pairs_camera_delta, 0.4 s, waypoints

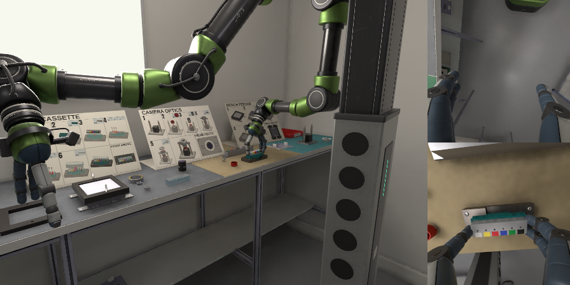R 212 44 1347, 0 98 21, 77 -14 62, 85, tips 0 -51 146, 12 51 147, -12 51 147. L -320 116 483, 1 98 21, 75 13 -65, 126, tips 0 75 145, 12 -74 147, -12 -74 147. Base. Camera 379, -1 -98 -21

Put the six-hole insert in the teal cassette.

R: position x=+0 y=+2 z=+0 rotation rx=-0.2 ry=+0.0 rz=+0.1 grip=+30 thumb thumb_x=+0 thumb_y=-18 thumb_z=+1 index index_x=+0 index_y=+19 index_z=+0 middle middle_x=+0 middle_y=+19 middle_z=+0 | L: position x=+0 y=+0 z=+0 | base forward=+0 left=+0 turn_left=+0.0
